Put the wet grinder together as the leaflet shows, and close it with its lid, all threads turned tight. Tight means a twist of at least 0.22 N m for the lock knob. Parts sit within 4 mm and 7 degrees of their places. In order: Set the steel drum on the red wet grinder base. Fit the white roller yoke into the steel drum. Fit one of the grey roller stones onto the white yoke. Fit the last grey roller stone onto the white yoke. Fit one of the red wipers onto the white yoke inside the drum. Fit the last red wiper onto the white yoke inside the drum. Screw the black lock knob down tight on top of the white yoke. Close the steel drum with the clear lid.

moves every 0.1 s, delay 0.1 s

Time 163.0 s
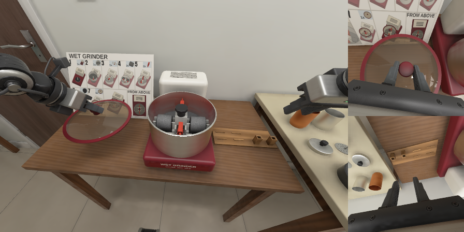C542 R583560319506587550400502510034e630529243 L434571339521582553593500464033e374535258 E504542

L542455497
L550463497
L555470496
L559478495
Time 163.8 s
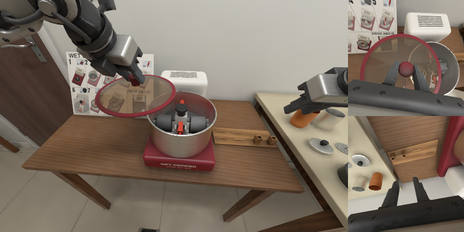C542 R583560319506587550400502510034e629529243 L477545336520582553594500465033e398520293 E504542

L559508496e551490526
L549515496
L536519497
L520517498
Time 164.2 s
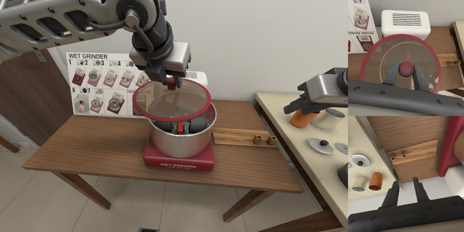C542 R583560319506587550400502510034e629529243 L501548334520582554594500465033e419516304 E504542

L508513499
L502507499
hold
hold
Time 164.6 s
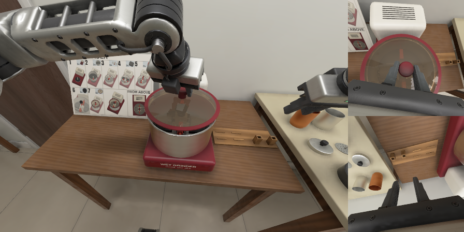C542 R583560319506587550400502510034e629529243 L507554334521582554593500464033e424518306 E504542

hold
L499503501
L499508502
L500511502
L500512500
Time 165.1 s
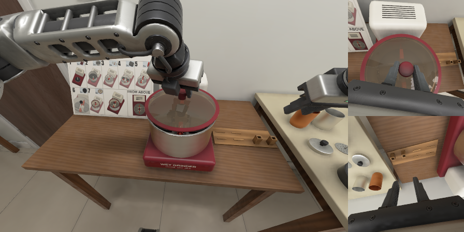C542 R583560319506587550400502510034e629529243 L507555334521582554593500464033e424519307 E504542

L500510500
L500508500
L500504500
hold
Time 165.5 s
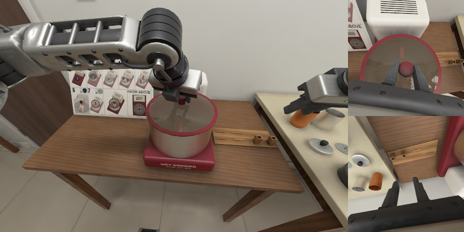C542 R583560319506587550400502510034e629529243 L507560334521582554593500464033e424521307 E504542

hold
L500502501500500500530
hold
L500500500
